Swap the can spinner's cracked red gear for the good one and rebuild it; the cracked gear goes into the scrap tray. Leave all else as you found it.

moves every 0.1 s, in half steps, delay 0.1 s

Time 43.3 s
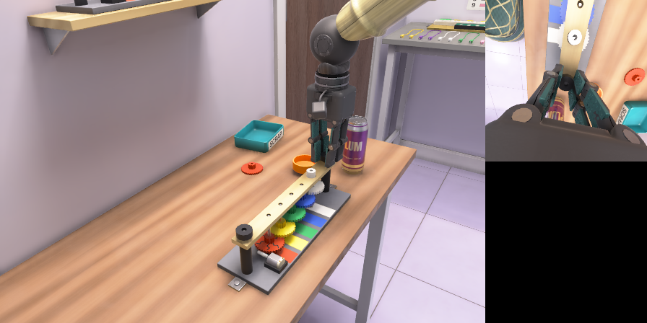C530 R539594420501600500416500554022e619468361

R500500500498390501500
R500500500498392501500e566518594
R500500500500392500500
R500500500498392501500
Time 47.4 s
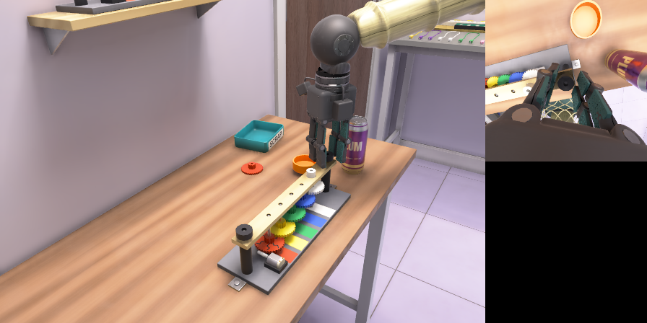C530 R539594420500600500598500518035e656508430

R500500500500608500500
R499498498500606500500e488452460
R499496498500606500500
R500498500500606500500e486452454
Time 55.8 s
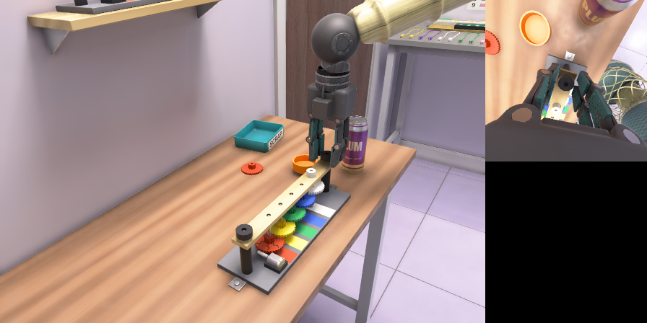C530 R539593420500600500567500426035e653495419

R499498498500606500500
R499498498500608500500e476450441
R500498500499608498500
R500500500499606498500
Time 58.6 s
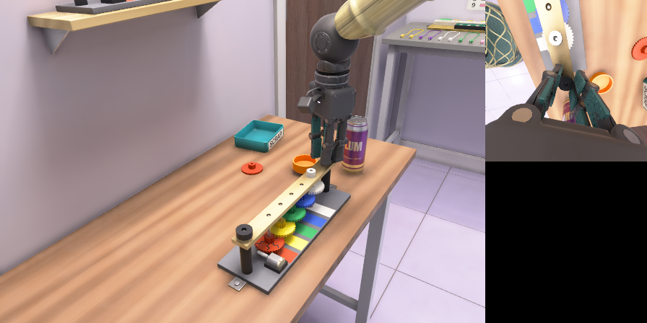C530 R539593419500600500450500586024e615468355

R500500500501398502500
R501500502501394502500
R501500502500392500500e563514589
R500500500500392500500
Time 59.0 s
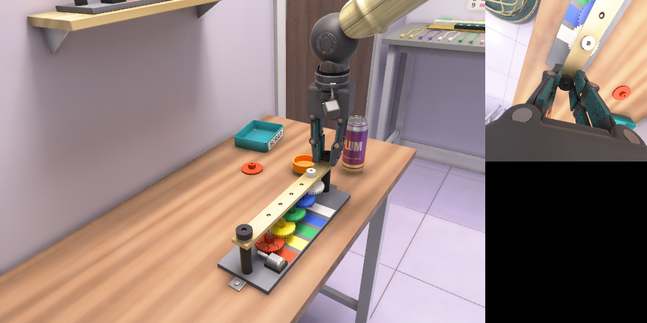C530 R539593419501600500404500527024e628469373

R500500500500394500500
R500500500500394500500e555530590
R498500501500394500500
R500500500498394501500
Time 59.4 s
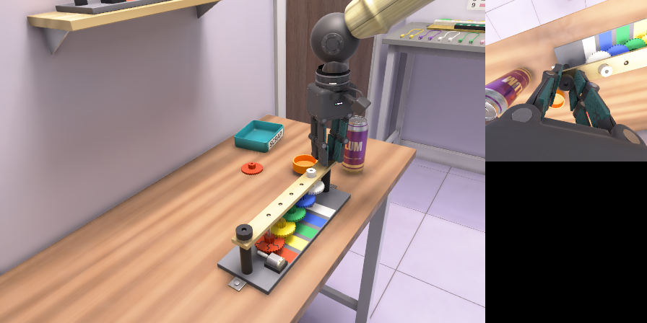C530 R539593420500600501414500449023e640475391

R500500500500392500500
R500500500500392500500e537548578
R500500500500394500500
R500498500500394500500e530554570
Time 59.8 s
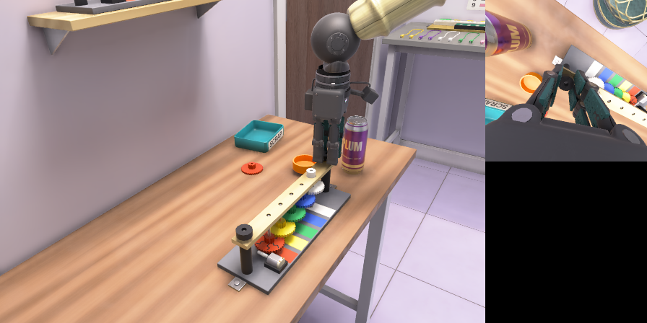C530 R539593420500600500478500402022e648485407

R500500500500392500500
R500498500500392500500
R500498500500394500500e519552553
R500498500500394500500
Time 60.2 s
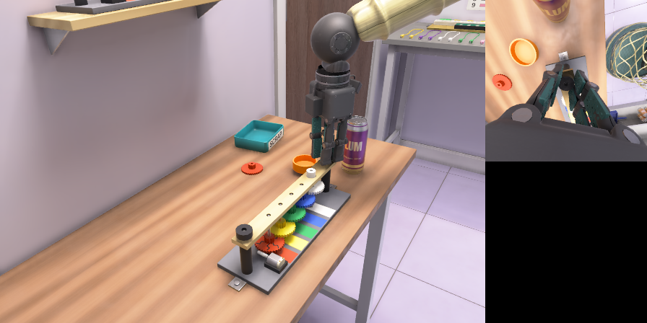C530 R539593420500600500555500417022e653496420

R500498500500392500500e514550546
R500498500500392500500
R500498500500394500500e509548539
R500498500500394500500
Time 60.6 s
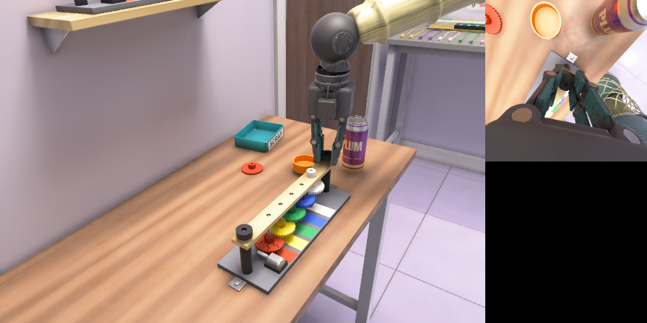C530 R539593420500600500598500483022e656507429

R500498500500394500500
R500498500501392502500e506544530
R500498500500392500500
R500498500500394500500e504540526
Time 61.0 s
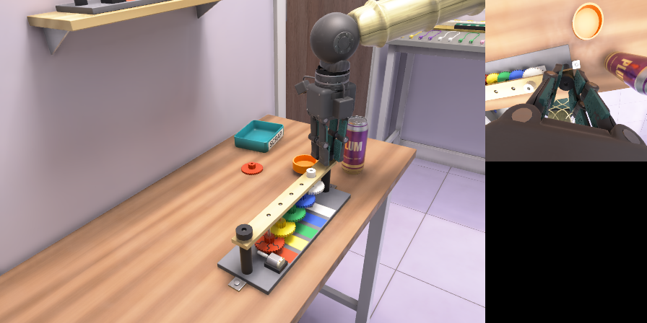C530 R539593420500600500581500559022e657516436

R500498500501404502500
R500498500500420500500
R500498500500446500500
R500498500500476500500
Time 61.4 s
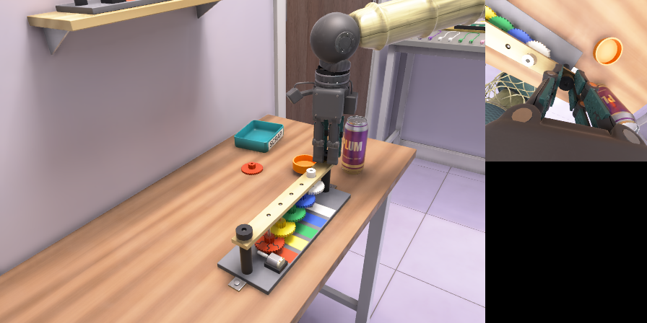C530 R539593420500600500528500596022e657522439

R500498500500494500500
hold
hold
R500498500500502500513
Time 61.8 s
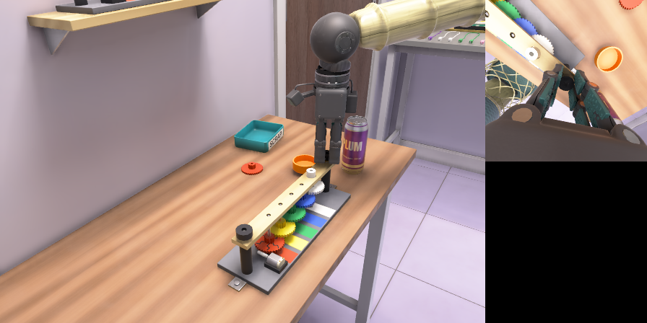C530 R539593420500600500521500598022e657522439

hold
hold
R499500496500500500500
R499500496500514500500e500500500
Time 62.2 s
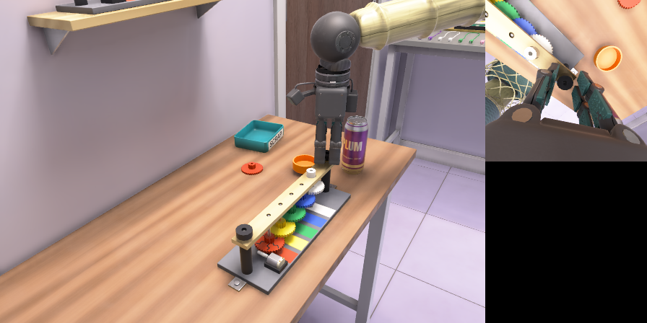C530 R539593420500600500522500598035e657522439

R499500498500540500500
R500500500500568500500
R499500498500590500500e499470481
R499500498500602500500
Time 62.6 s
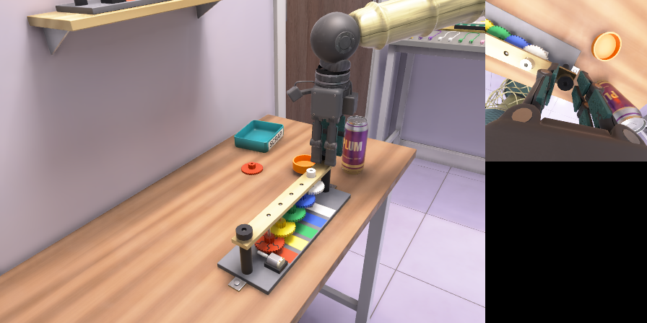C530 R539593420500600500563500577035e657518437

R499500498500608500500e497462475
R501498497500608500500
R502498499500608500500
R500498500500606500500e494456468
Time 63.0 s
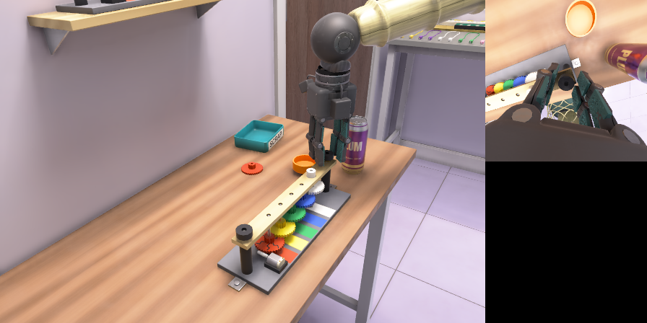C530 R539593420500600500600500507035e656509430

R499498498500606500500
R500500500500606500500e489456461
R500498500500608500500
R499498498500608500500e484452455
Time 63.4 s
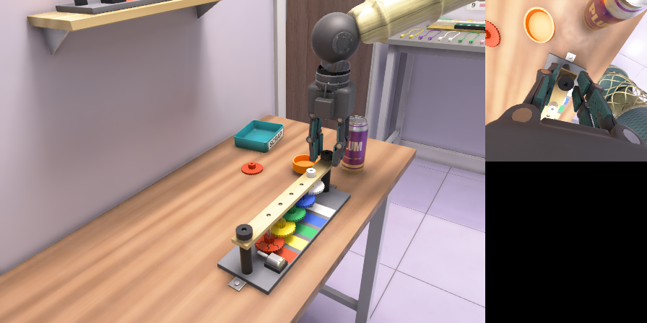C530 R539593420500600500574500433035e654499422

R499498498500606500500
R500500500500606500500
R500500500500608500500e477450442
R499498498500608500500
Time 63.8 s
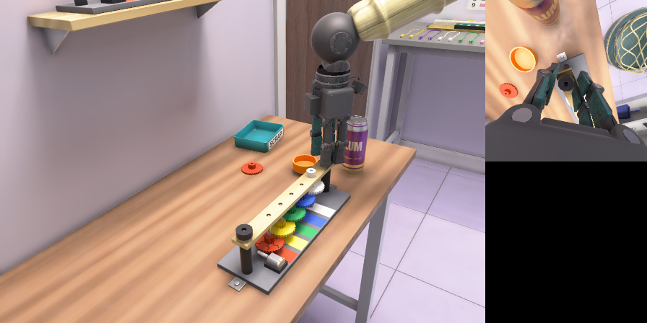C530 R539593420500600500503500400035e650488410

R500500500500606500500
R499498498500606500500e466454432
R499498498500606500500
R500500500500606500500
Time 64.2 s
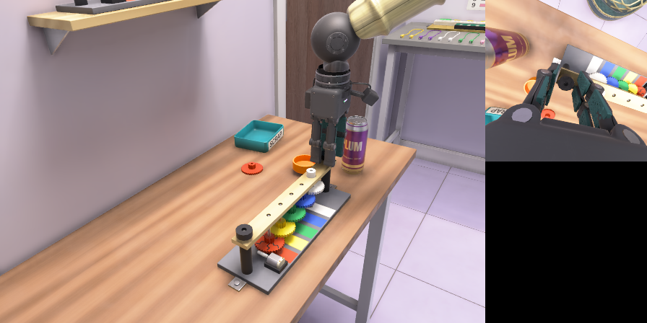C530 R539593420500600500430500429035e643478395

R500498500500608500500e456464421
R499498498500608500500
R500500500500606500500
R498498501500606500500e446478418
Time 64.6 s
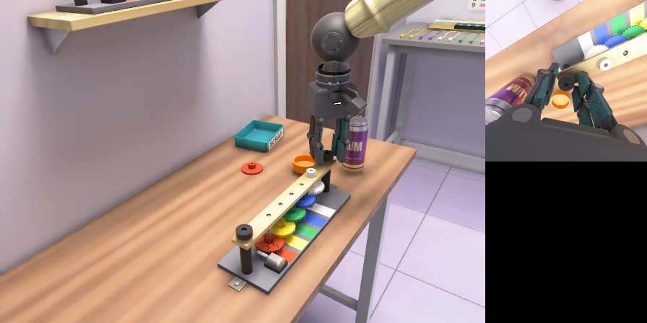C530 R539593420500600500400500502035e632470377

R499498498500606500500
R500500500500606500500
R499500498500606500500e440494419
R499500498500596500500
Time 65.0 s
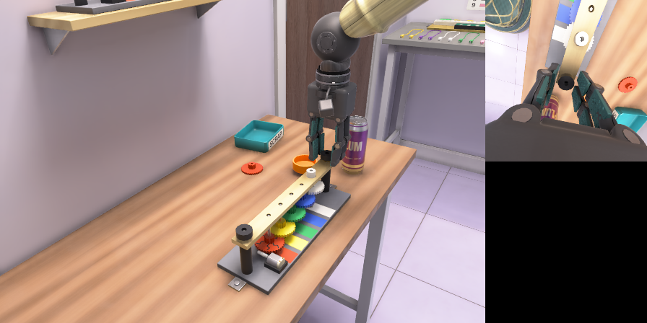C530 R539593420500600500433500574035e619468359

R503500501500580500500
R500500500500554500500
R499500498500522500500
R500500500500504500500
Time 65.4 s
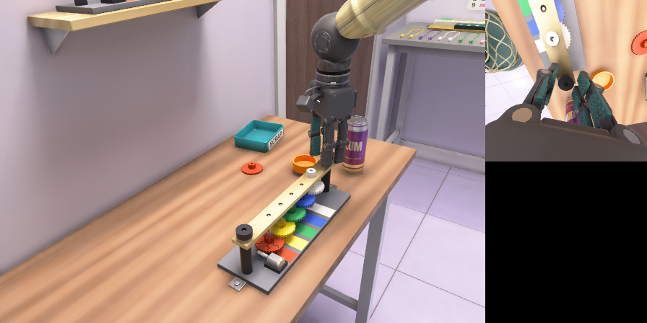C530 R539593420500600500468500595035e612468350

hold
R500500500500500500464
hold
hold
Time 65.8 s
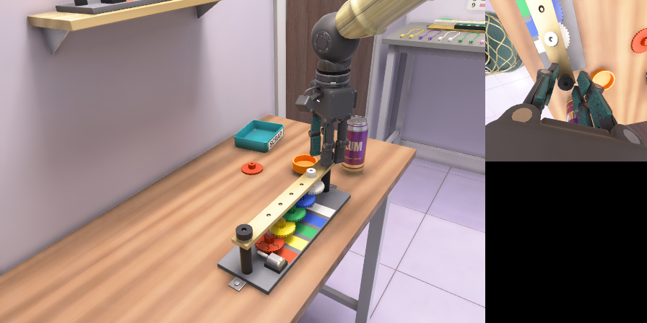C530 R539593420500600500469500595024e612468350

hold
hold
hold
R500498500500484500500
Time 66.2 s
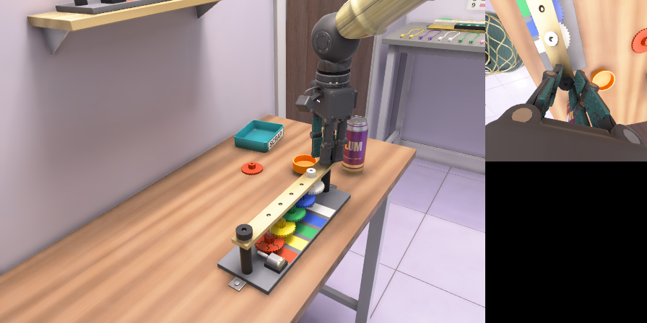C530 R539593420500600500468500595023e612468350

R500498500500458500500
R500498500500432500500e543496554
R500498500500410500500
R500498500500398500500e563504583
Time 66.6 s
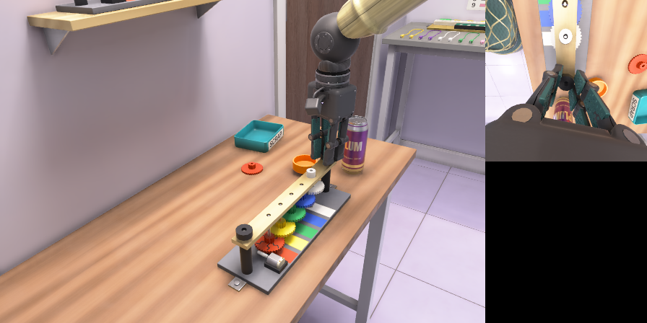C530 R539593420500600500428500570023e620468360

R500498500500394500500
R500498500500394500500
R500498500500394500500e560520590
R500498500500392500500
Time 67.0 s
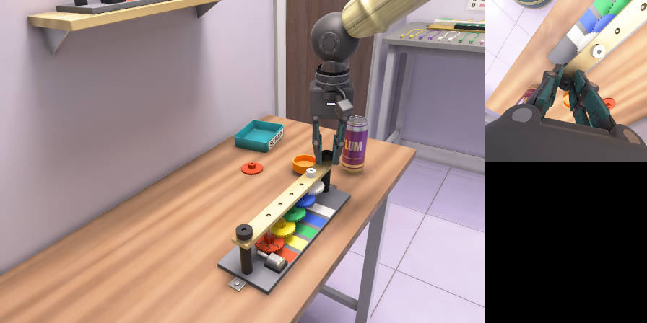C530 R539593420500600501400500497022e633471378

R500498500498392501500
R500498500500394500500e549538586
R500498500500394500500
R500498500500394500500
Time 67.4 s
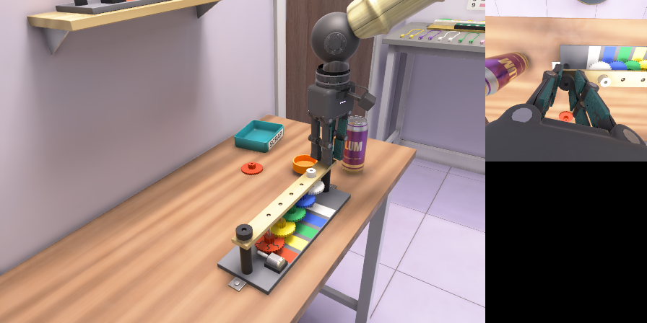C530 R539593420500600500434500425022e643478397

R500498500500394500500e536548574
R500498500499394498500
R500498500500392500500
R500498500500392500500e525554563
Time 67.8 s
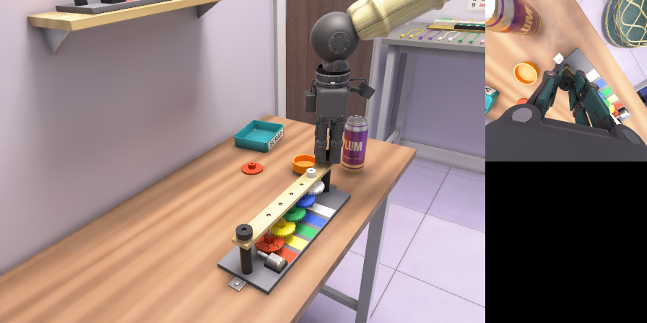C530 R539593420500600500508500400022e650489411

R500498500500394500500
R500498500500394500500e520552555
R500498500500394500500
R500498500500394500500
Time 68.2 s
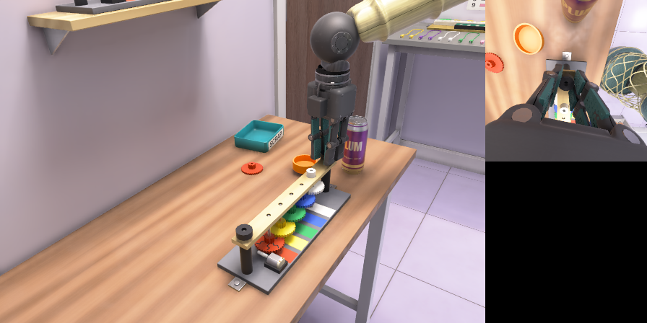C530 R539593420500600500578500437022e654500423

R500498500500392500500e512550540
R500498500500392500500
R500498500500394500500
R500498500500394500500e506544532
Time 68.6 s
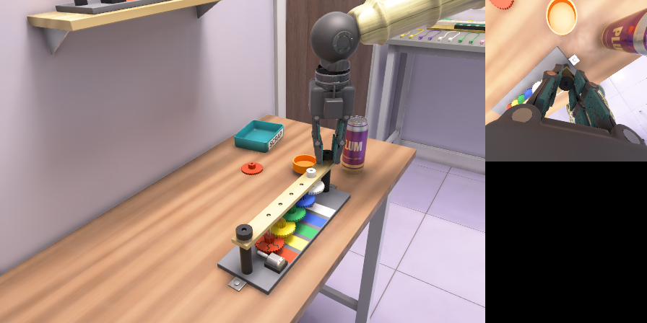C530 R539593420500600500599500512022e656510431

R500498500500392500500
R500498500500392500500
R500498500500394500500e504540526
R500498500500402500500
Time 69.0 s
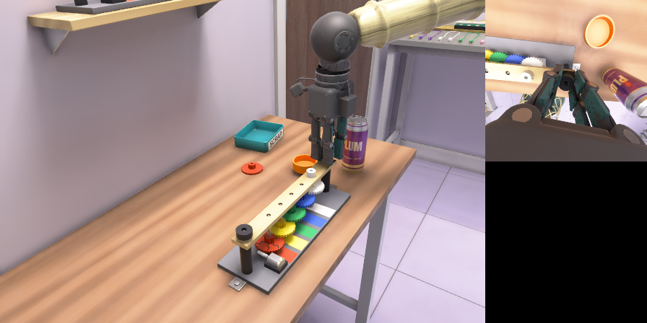C530 R539593420500600500560500580022e657519437

R500498500500420500500
R500498500500446500500
R500498500500476500500
R500498500500494500500
